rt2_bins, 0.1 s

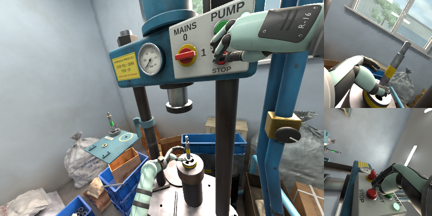R 447 136 1312, 68 69 -23, -52 68 52, 0, tips 11 36 103, 18 42 105, 4 42 105. L 580 352 851, 62 -76 -20, -78 -61 -11, 55, tips 12 -5 105, 18 -73 105, 3 -73 105. Base. Head 43 10. Camera 196 65 1310, 66 67 -34, 66 -73 -16

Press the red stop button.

0 131 128 128 128 128 128 255 128 128 128 128 128 128 128 128 128 133 122 128 128 128 128 79 128 128 128 128 128 128 128 128 128 128 128 128 128 128
